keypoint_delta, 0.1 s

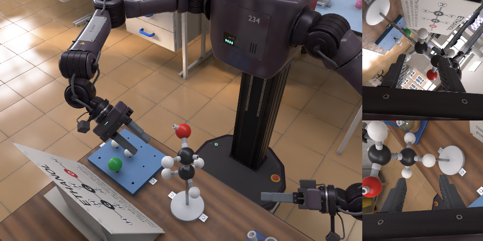R -136 669 553, 70 63 -34, -69 72 -10, 48. L 198 702 402, -93 28 23, -35 -82 -46, 47. Base. Camera 1653, -2 72 69, 100 3 0

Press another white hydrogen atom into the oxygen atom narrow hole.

R487526544482534506467515497 L500500500500500500500500500 B500500500
